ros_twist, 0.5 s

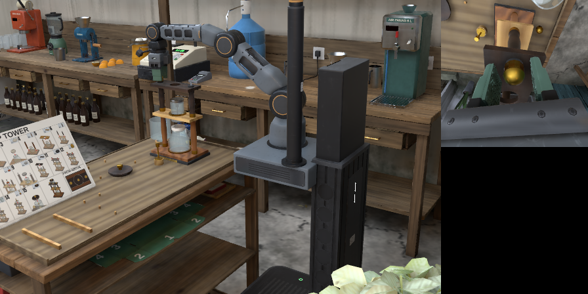R 632 75 350, 0 0 -100, 31 -95 0, 44. Base. Camera -890 1695 833, 56 -75 -34, -81 -59 -4

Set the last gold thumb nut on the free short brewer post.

twist: {linear: {x: -0.023, y: -0.064, z: 0.098}, angular: {x: -0.01, y: 0.02, z: 0.66}}
gripper: {position: 0.044}
cmd_vel: {linear: {x: 0.000, y: 0.000}, angular: {z: 0.000}}
